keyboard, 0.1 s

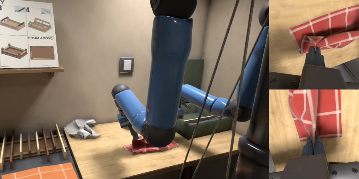R 209 488 1043, -6 98 -18, -55 12 83, 6. L 30 473 942, 33 94 12, 93 -34 13, 2. Base. Camera 549, 1 26 97, 100 -5 0

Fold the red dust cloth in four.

R> d2 r2 s3 i1 e1 x6 L> d3 r2 s4 k1 q4 x2
